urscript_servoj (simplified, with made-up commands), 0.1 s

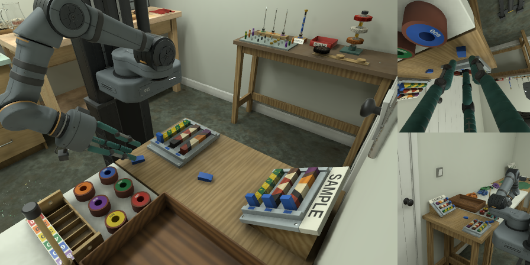R joints 6 84 52 94 -11 95 128, 304 -223 48, 30 67 -68, -90 -4 -44, 34. Torso joints 733. Base. Camera 829 -522 531, -52 61 -59, 76 64 -1
servoj([0.1002, 1.4726, 0.9032, 1.6444, -0.1945, 1.6624, 2.2387])
rq_move(188)
set_torso([0.733])
set_base([0.000, 0.000, 0.0000])

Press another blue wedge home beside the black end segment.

servoj([0.1053, 1.4746, 0.9179, 1.6315, -0.1870, 1.6621, 2.3567])
